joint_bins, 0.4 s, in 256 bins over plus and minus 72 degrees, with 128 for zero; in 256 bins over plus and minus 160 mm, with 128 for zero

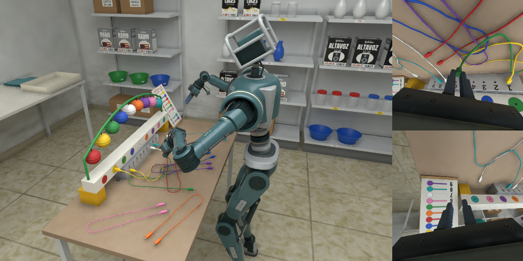R joints 20 51 -4 111 60 -84 0, 500 -343 203, 52 21 -83, -38 93 0, 22. L joints 53 55 -81 120 38 -55 44, 450 149 86, 50 -29 -82, 50 87 0, 11. Torso joints 462. Base. Camera -105 1307 890, 28 -84 -46, -95 -31 -1

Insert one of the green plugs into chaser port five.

128 128 128 128 128 128 128 51 126 99 136 107 110 96 167 0 128 128 128 128
